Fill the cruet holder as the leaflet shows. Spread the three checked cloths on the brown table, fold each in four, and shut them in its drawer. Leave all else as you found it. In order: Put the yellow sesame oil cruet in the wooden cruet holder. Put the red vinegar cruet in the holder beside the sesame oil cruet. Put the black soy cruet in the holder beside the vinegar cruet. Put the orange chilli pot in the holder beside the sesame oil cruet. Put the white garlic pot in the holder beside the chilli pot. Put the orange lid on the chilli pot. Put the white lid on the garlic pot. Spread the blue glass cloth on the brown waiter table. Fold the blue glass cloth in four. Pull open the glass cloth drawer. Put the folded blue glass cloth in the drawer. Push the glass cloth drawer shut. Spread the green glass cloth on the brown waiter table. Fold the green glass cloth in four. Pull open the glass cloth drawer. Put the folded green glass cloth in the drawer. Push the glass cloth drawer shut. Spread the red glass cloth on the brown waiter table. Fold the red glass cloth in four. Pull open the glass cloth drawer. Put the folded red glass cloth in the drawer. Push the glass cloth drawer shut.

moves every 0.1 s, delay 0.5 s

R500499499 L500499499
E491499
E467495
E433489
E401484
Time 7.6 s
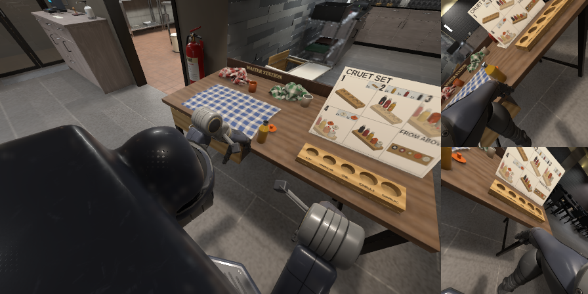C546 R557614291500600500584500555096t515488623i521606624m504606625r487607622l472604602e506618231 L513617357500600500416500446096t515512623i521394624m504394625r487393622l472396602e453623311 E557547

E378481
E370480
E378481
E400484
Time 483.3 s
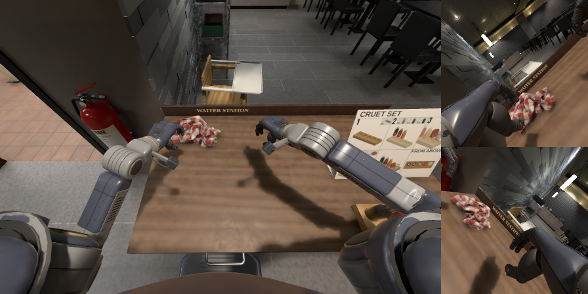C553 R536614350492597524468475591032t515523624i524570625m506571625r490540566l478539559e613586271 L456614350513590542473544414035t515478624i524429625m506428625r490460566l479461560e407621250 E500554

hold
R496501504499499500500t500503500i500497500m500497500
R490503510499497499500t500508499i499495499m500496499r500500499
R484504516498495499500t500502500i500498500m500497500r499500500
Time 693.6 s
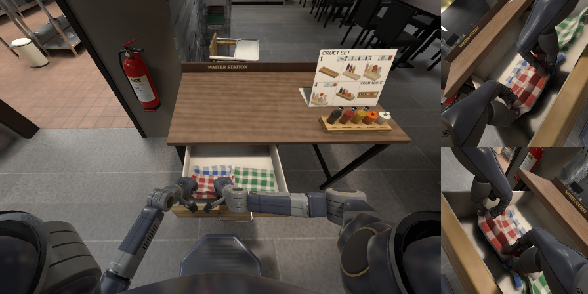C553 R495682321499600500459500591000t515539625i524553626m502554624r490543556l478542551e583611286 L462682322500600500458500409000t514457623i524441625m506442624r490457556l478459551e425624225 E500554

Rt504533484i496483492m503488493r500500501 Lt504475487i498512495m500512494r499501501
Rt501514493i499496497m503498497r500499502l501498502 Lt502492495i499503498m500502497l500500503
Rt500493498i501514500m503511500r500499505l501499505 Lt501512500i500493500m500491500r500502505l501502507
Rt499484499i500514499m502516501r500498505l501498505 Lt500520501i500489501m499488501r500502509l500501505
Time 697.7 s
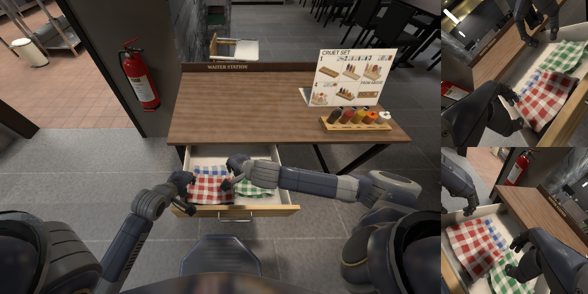C553 R511642327500600500460500592032t515523624i524571626m507570625r490540566l479540559e599594289 L463653317503599510466511407032t515477624i524430626m506430626r490460566l479461559e422619218 E500554

R520484508 L503495488505496498500
R520484508 L503495488505496499500
R521484508 L504495488505496499500e506486481
R521484509 L503494488505496498500e508484481
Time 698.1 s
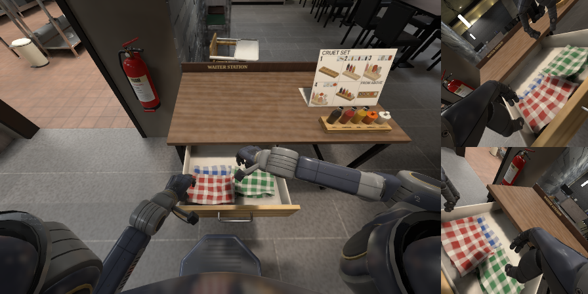C553 R521635331500600500460500592032t515523624i524571626m507570625r490540566l479540559e606587285 L465650313504598518472518406032t515477624i524430626m506430626r490460566l479461559e420615211 E500554

R520484509 L503494488505496498500
R518486507 L503496490504497499500
R515488505 L503497491503498499500
R510491504e505489494 L502498493502498499500
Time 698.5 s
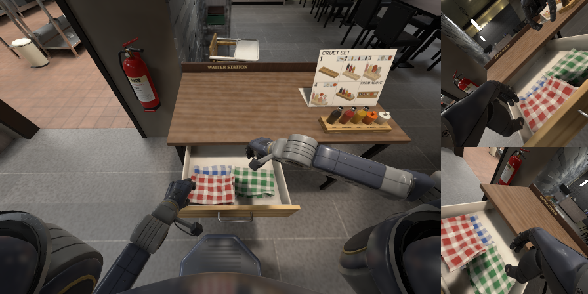C553 R530628335500600500460500592032t515523624i524571626m507570625r490540566l479540559e613578280 L466647308504597526478526406032t515477624i524430626m506430626r490460566l479461559e421608202 E500554

R506495503 L501498496
R502497501 L500499498501500500500
L499500499501500500500
hold
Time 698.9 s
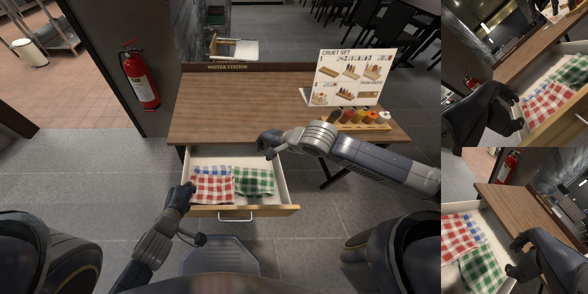C553 R538621339500600500460500592032t515523624i524571626m507570625r490540566l479540559e617571275 L468645304505595532484533407032t515477624i524430626m506430626r490460566l479461559e426601193 E500554

hold
hold
hold
L499500499
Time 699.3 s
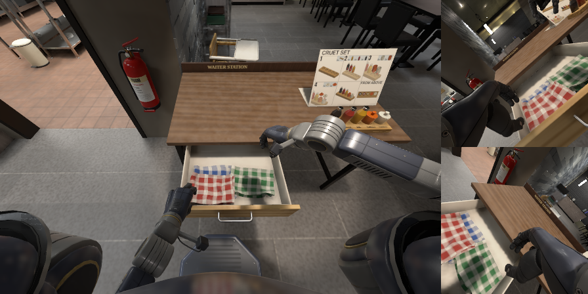C553 R541619340500600500460500592032t515523624i524571626m507570625r490540566l479540559e618568273 L468644302505594534485534407032t515477624i524430626m506430626r490460566l479461559e430597190 E500554

R499500499 L498500499
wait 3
Le494501502
Le485503506
Le479505509
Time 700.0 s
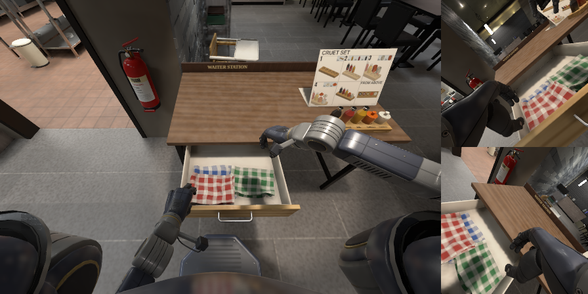C553 R541620340500600500460500592032t515523624i524571626m507570625r490540566l479540559e618568273 L468645302505594534485535407032t515477624i524430626m506430626r490460566l479461559e430597189 E500554

Le476505511
Le475505513
Le475505514
Le475505516
Le475505518
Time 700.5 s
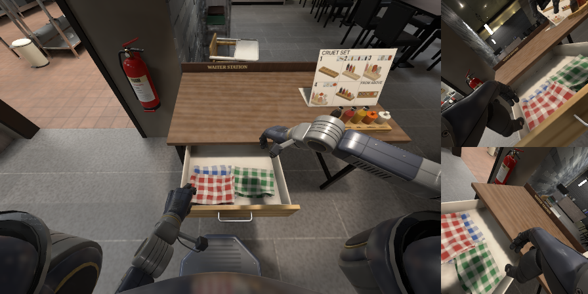C553 R541620340500600500460500592032t515523624i524571626m507570625r490540566l479540559e618568273 L468645303505594534485535407032t515477624i524430626m506430626r490460566l479461559e427597191 E500554

L500500498t500496501i500506500m500506500e480504516
L501503496501499500500e490501508
L503506493502497500500t500495500i500506500m500506499e500498499
L506509489503496500500t500494500i500506500m500506500
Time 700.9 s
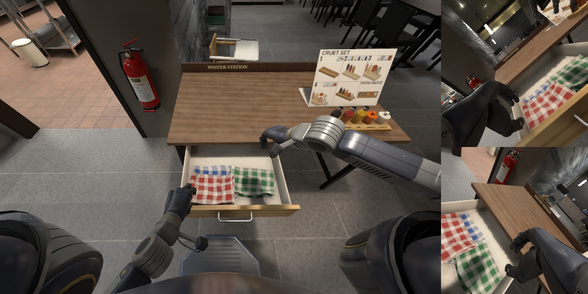C553 R541620340500600500460500592032t515523624i524571626m507570625r490540566l479540559e618568273 L468645302505594534485535407032t515477624i524430626m506430626r490460566l479461559e416600196 E500554

L508512486504496500500t500494500i500506500m500506500
L509515485505495500500t500495500i500506500m500505500
L510516484506495499500t500494500i500506500m500506500
L510516484506495499500t499494500i500506500m500506500
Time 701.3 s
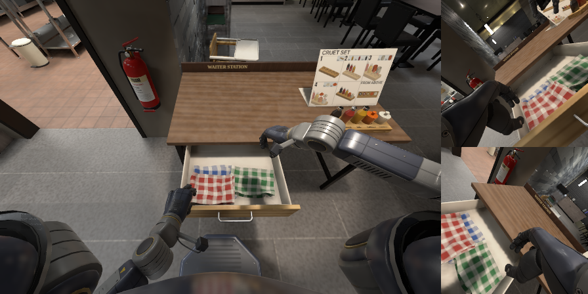C553 R541620340500600500460500592032t515523624i524571626m507570625r490540566l479540559e618568273 L468645302505594535486535407025t515475625i524434626m506434626r490460566l479461559e408601202 E500554

L509517486505495499500t499494500i500507500m500506500
L507518489505496499500t500494499m500504499
L505520493504498500500
L504523496503500500500t501488496i498506497m500506497r500500498l500500499
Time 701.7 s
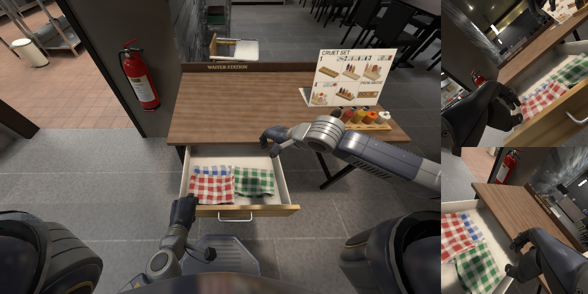C553 R541620340500600500460500592032t515523624i524571626m507570625r490540566l479540559e618568273 L471651297502592540492540409011t516468625i524441626m506441626r490460566l479461559e413599198 E500554

L503524498503500500500t502478491i497511495m499511495r500500497l500500497
L501524499503500500500t504472486i496514493m498514492r500500497l501500497
L501524499503500500500t502482492i497509496m499509495r500500497l501499497
L502524499502500500500t501491497i498505498m499504498r500500497l501499498
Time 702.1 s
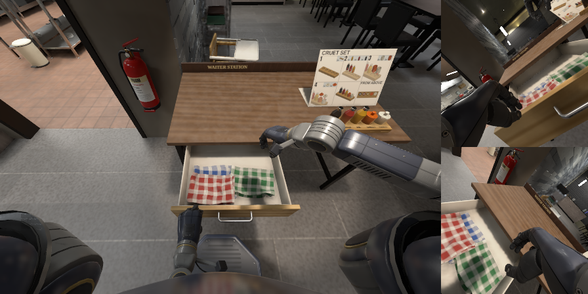C553 R541620340500600500460500592032t515523624i524571626m507570625r490540566l479540559e618568273 L475658291500588548499548412000t515461625i524449626m506448626r490460566l479461559e414602199 E500554

L502523499502500500500t500501500i500501500m499500500r500500497l501499498
L502523500503500500500t501500499i500501500m499500500r500500497l500500498
L502521502r500499498l500499498e508511509
L501516506501500500500l500499499e508508506
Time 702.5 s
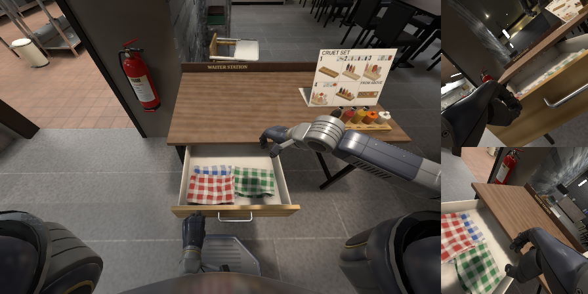C553 R541620340500600500460500592032t515523624i524571626m507570625r490540566l479540559e618568273 L477667290500586552499552414000t515456623i524451625m506451625r490460564l478461557e415607204 E500554

L500510509r500499500l500500501
L499505508
L499503504
L499502503r500500501
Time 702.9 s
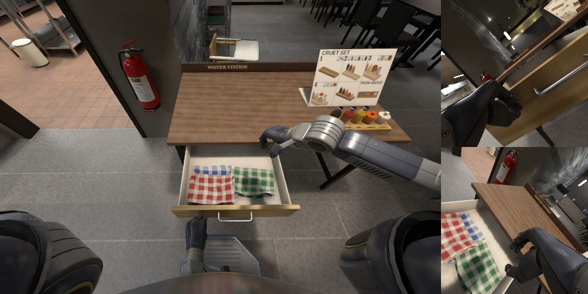C553 R541620340500600500460500592032t515523624i524571626m507570625r490540566l479540559e618568273 L478679291500583556499556417000t515458624i524450626m506450625r490460560l479460554e416612210 E500554

hold
hold
L499500505
L499500508
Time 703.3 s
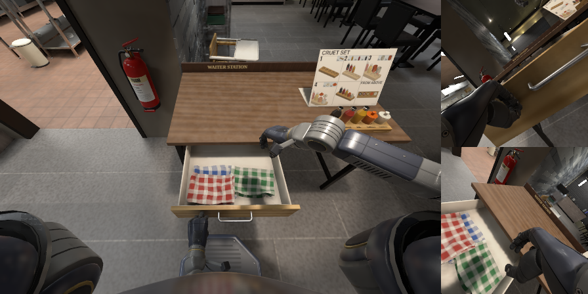C553 R541620340500600500460500592032t515523624i524571626m507570625r490540566l479540559e618568273 L478684294500582557499557418000t516459623i524450626m506451625r490459560l478460554e419615212 E500554

L499501513500499499500
L499501519501499499500
L499501523
L499501526500500500500i499502499
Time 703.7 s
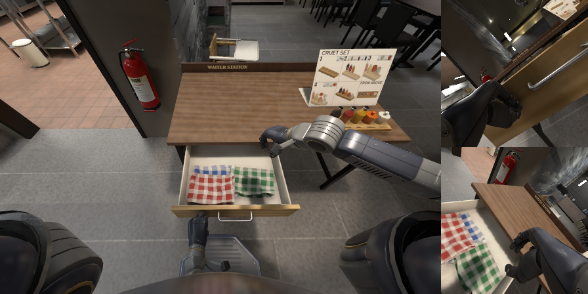C553 R541620340500600500460500592032t515523624i524571626m507570625r490540566l479540559e618568274 L478684294500582557499557418000t516459623i524450626m506452624r490459560l478460554e419616213 E500554

L499501529501500500500
L499501530501500500500m500496501
L499501531501500500500
L499501531501500500500
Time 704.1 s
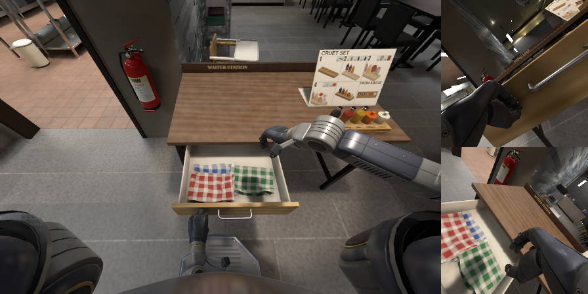C553 R541619340500600500460500592032t515523624i524571626m507570625r490540566l479540559e618568274 L478684299500580559500559420000t516460623i524450625m506454624r490459560l478460554e420617215 E500554

L499501531501500500500
L499501531501500500500t501497499
L499501531501500500500
L499501531502500500500
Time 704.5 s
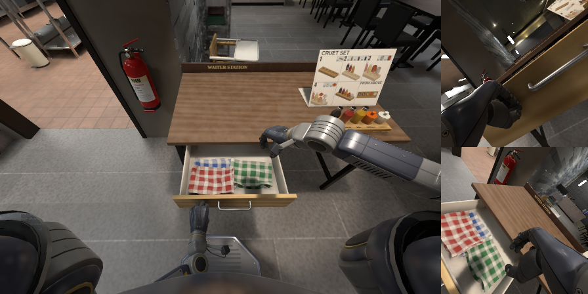C553 R541619340500600500460500592032t515523624i524571626m507570625r490540566l479540559e618568274 L478684307500579562500562421000t516460624i523451625m505455623r490459560l478460554e422620219 E500554

L499501530502500499500m500493503
L499501530501500499500
L499501531501500500500
L499501531502500500500
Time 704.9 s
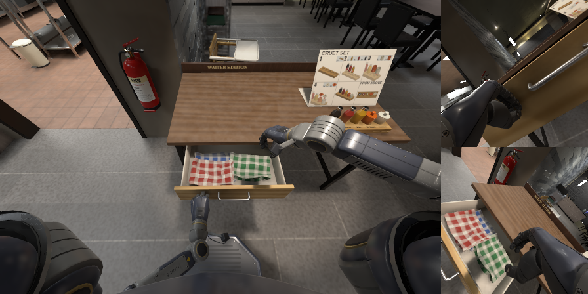C553 R541619340500600500460500592032t515523624i524571626m507570625r490540566l479540559e618568274 L478684319500576565500565424000t516461624i523451625m505456622r490459560l478460554e425623224 E500554

L499501531502500500500
L499501530502500500500
L499501530503500500500i500499500
L499501531
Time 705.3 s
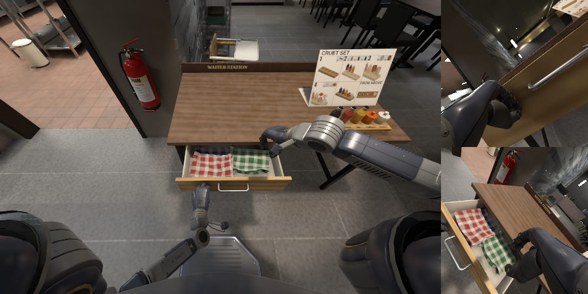C553 R541620340500600500460500592032t515523624i524571626m507570625r490540566l479540559e618568274 L478684330500574567500567426000t516461624i523452625m505457621r490459560l478460554e428626230 E500554

L499501531502500499500
L499501530503500499500
L499501530503500500500t501497499i501499501
L499500530502500500500
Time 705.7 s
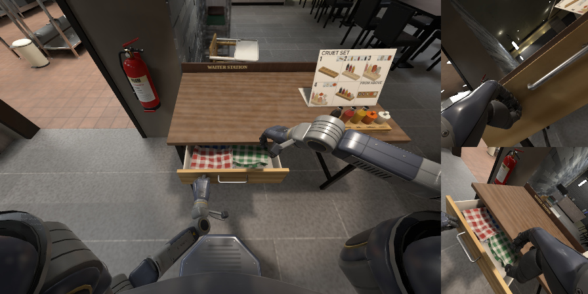C553 R541620340500600500460500592032t515523624i524571626m507570625r490540566l479540559e618568274 L478685341500571570500570429000t516461624i523452624m505457621r490459560l478460554e432628236 E500554

L499500531502500500500
L499500530503500500500t501496498
L500500528
L500500526502500500500i501497501
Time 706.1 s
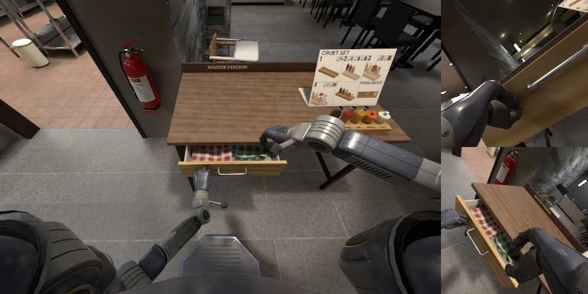C553 R541620340500600500460500592032t515523624i524571626m507570625r490540566l479540559e618568274 L478685351500568573500573432000t516461624i523452624m505457621r490459560l478460554e437630242 E500554

L500500523t501497499
L499499520502500500500
L500499517t500497499i501496501
L500499514
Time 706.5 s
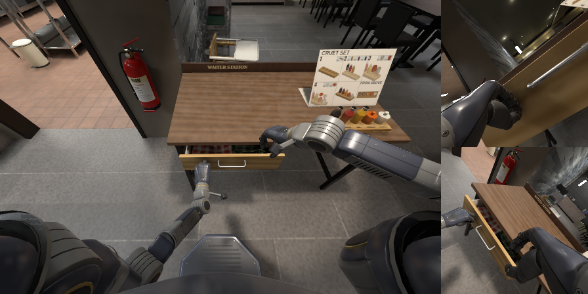C553 R541620340500600500460500592032t515523624i524571626m507570625r490540566l479540559e618568274 L478685362500565576500576435000t516462623i523454624m505457622r490459560l478460554e442630250 E500554

L500499510
hold
hold
hold
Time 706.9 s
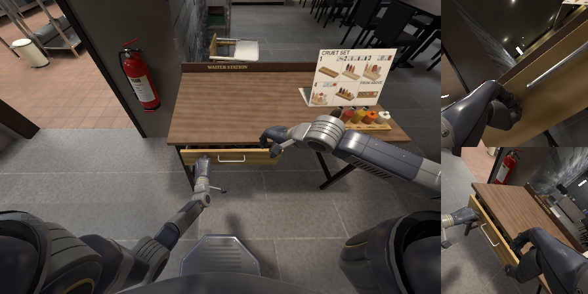C553 R541620340500600500460500592032t515523624i524571626m507570625r490540566l479540559e618568274 L478685368500563577500577437000t516462623i523454624m505457622r490459560l478460554e445630257 E500554

L500499508
L500499510
L499499511
L499499511t500498499
L500499512
L500499512
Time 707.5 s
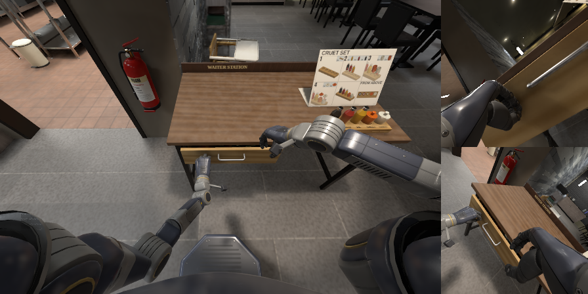C553 R541620340500600500460500592032t515523624i524571626m507570625r490540566l479540559e618568274 L478685371500563578500578437000t516462623i523453624m505456622r490459560l478460554e447630259 E500554

L500499511i501496502
L500499511
L500499511
L499499511i502495501
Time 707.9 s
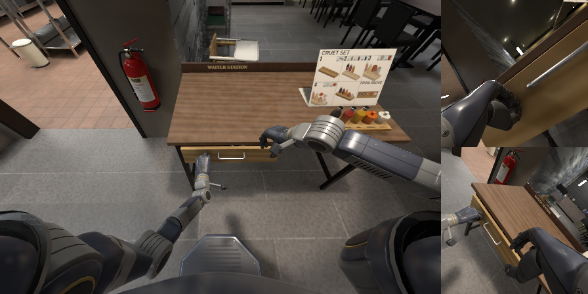C553 R541620340500600500460500592032t515523624i524571626m507570625r490540566l479540559e618568274 L478685373500563578500578437000t516462623i523453624m505456622r490459560l478460554e447629262 E500554

L499499511
L500499511
L500499511
L500499511t500498499i501496502
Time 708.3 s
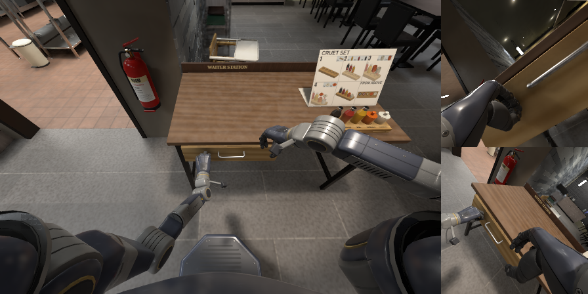C553 R541620340500600500460500592032t515523624i524571626m507570625r490540566l479540559e618568274 L478685376500563578500578437000t515463623i523454624m505457622r490459560l478460554e448629264 E500554

L500499511
L499499512
L499500514
L499501500
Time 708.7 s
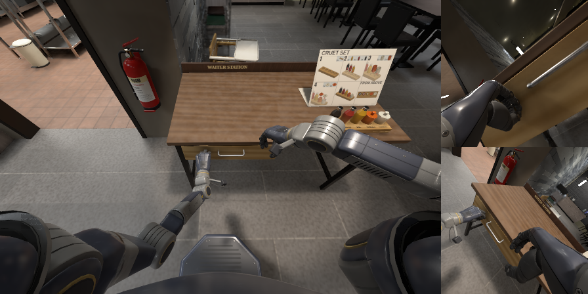C553 R541620340500600500460500592032t515523624i524571626m507570625r490540566l479540559e618568274 L478685378500563578500578437000t516462623i523453623m505457621r490459560l478460554e449628267 E500554

hold
hold
L500498503
hold
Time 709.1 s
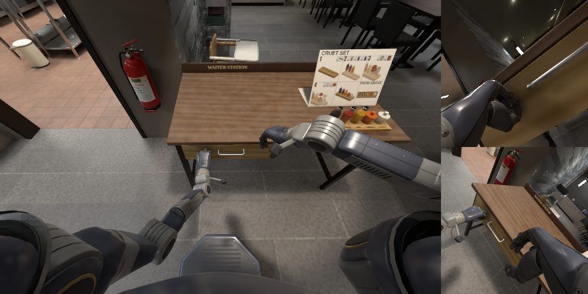C553 R541619340500600500460500592032t515523624i524571626m507570625r490540566l479540559e618568274 L478685380500563578500578437000t515464623i523455623m505459620r490459560l478460554e449628269 E500554

hold
R500499498t500492500i500507500m500508500 L500496499501501499500t499501500i502494502m500492504l501500501
R501499497501500500500t500484500i500516500m500516500 L500494493t499516503i503479505m500475507r500500502l500500502
R503499494502501501500t500478500i500522500m500522500 L499491485501500500500t499535502i503467504m501459505r500502503
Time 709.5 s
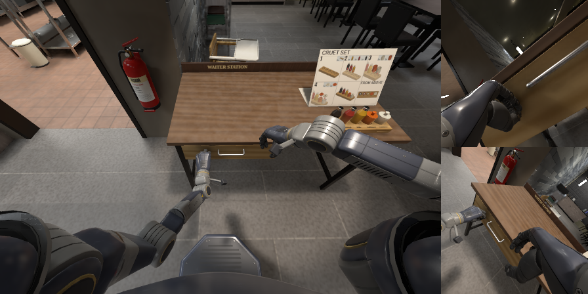C553 R541620340500600500460500592032t515523624i524571626m507570625r490540566l479540559e618568273 L478685378500563578500578437000t516462622i523452624m505456622r490459560l478460554e449628267 E500554

R504498491503501501500 L499488478502500500500t500538500i501460500m500460501r500502503l500500502
R505498490503501501500 L500486473t500525498i499468497m501470497r500500502
R506499490502501501500t500497500 L499486470502501500500t500510499i497480496m501482497r500500502l500500502
R507499490503500501500 L497485470t502502500i498494499m500494499
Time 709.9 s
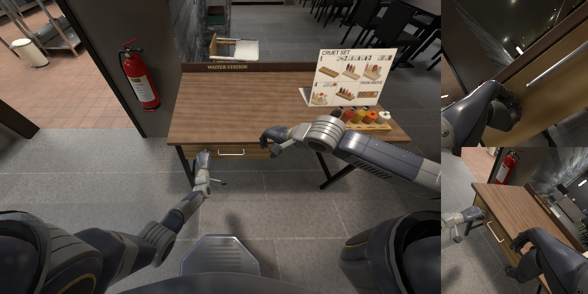C553 R541620339500600500460500592036t515522624i524572626m507572625r490540566l479540559e618568273 L478685378500563578500578437000t516462622i524451624m505454623r490459561l479460555e449628266 E500554

R506498490503500501500 L496482472t501500500i499500500m500501500r500499502
R506498489503501501500 L494479475499501500500t499499500i500503500l501501501
R505499489503501501500 L492477477498502500500t499499500l501501501
R506499490503501501500 L490476478498502500500
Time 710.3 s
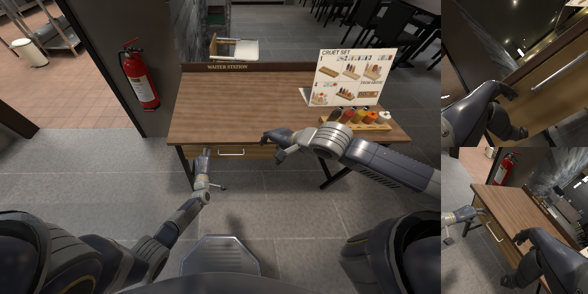C553 R543619337499600504461496592078t515500624i524594626m507594625r490540566l479540559e619570266 L478681369501562579500579438076t515501624i526410627m506410626r490461564l478460557e444630255 E500554

R506498490503501501500 L490475479498502500500
R506499490503501501500 L490474480498501500500t500499500
R506498490503501501500 L490474480498501500500
R506498490503501501500 L491474481498502500500
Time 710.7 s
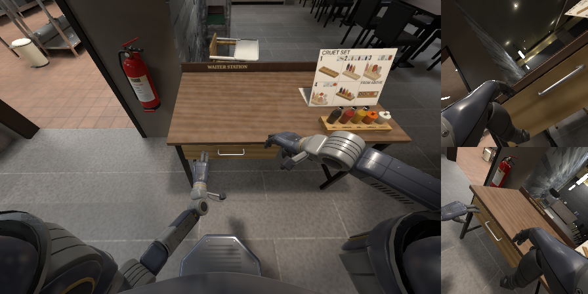C553 R546619333497600508462491592080t515499624i524594626m507594625r490540566l479540559e621571257 L477673357502561579499579439082t516502624i524405625m506405625r490460566l478460559e438630241 E500554

R506498490503501501500 L491473482497503500500
R506499490502501501500 L490472483497503500500
R506499489503500501500 L489472483497504500500
R506498489503500502500 L489472484496504500500
